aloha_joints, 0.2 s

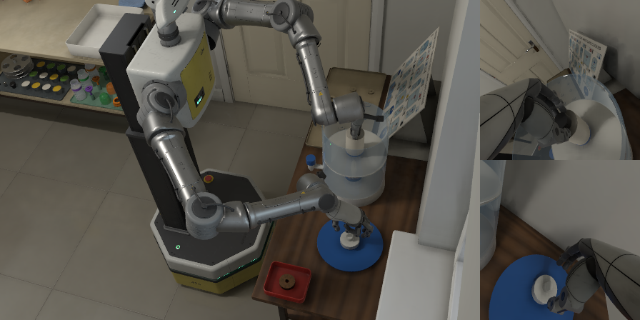R joints 58 63 -63 89 -126 52 -132, 698 -293 850, 2 0 -100, 100 0 2, 65, tips 12 10 134, 25 91 135, 7 92 136, -11 44 72. L joints 117 7 -111 62 121 -101 161, 659 -40 1035, 0 0 -100, 13 -99 0, 28, tips 14 -25 134, 25 -69 135, 7 -70 135, -11 -44 71. Torso joints 700. Base. Camera 866 -1249 2382, -30 57 -76, 94 32 -13
[2.039, 0.128, -1.940, 1.087, 2.113, -1.767, 2.811, 0.27, 0.014, -0.025, 0.134, 0.025, -0.069, 0.135, 0.007, -0.070, 0.135, -0.011, -0.044, 0.071, 1.009, 1.100, -1.103, 1.552, -2.199, 0.915, -2.304, 0.63, 0.012, 0.010, 0.134, 0.025, 0.091, 0.135, 0.007, 0.092, 0.136, -0.011, 0.044, 0.072, 0.700, 0.000, 0.000, 0.000]

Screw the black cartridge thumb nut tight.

[2.037, 0.124, -1.940, 1.079, 2.112, -1.770, 2.807, 0.25, 0.015, -0.025, 0.134, 0.025, -0.064, 0.135, 0.007, -0.071, 0.135, -0.011, -0.043, 0.071, 1.009, 1.100, -1.103, 1.551, -2.198, 0.914, -2.305, 0.63, 0.012, 0.010, 0.134, 0.025, 0.091, 0.135, 0.007, 0.092, 0.136, -0.011, 0.044, 0.072, 0.700, 0.000, 0.000, 0.000]
